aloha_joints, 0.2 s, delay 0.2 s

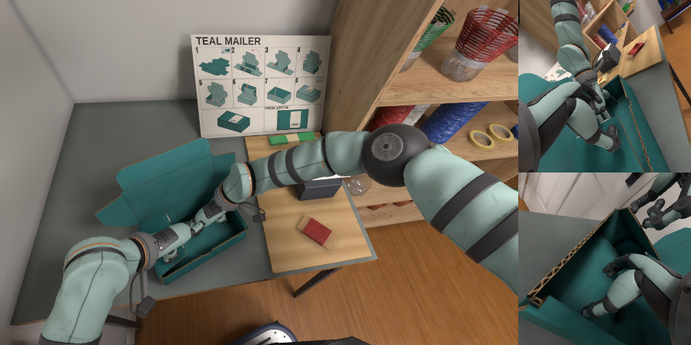R joints 85 18 -121 61 -15 25 81, 487 24 14, 10 1 -100, -3 100 1, 69, tips 14 -2 105, 18 80 105, 4 80 105. L joints 23 28 -25 105 83 -78 -9, 432 82 99, 8 -19 -98, -38 90 -20, 30, tips 12 -10 91, 13 -68 91, 5 -37 63. Torso joints 345. Base. Camera 230 78 654, 47 -32 -82, -43 -90 11
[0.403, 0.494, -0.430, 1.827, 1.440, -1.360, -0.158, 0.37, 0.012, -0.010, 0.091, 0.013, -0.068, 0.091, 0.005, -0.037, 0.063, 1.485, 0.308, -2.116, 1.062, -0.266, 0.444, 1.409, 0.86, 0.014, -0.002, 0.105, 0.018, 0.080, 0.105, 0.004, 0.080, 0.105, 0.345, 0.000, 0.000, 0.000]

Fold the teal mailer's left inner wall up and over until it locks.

[0.457, 0.644, -0.407, 1.841, 1.678, -1.464, -0.203, 0.37, 0.013, -0.010, 0.090, 0.013, -0.069, 0.092, 0.005, -0.037, 0.063, 1.446, 0.295, -2.098, 1.018, -0.279, 0.469, 1.368, 0.67, 0.009, 0.010, 0.105, 0.020, 0.081, 0.105, 0.004, 0.080, 0.105, 0.344, 0.000, 0.000, 0.000]
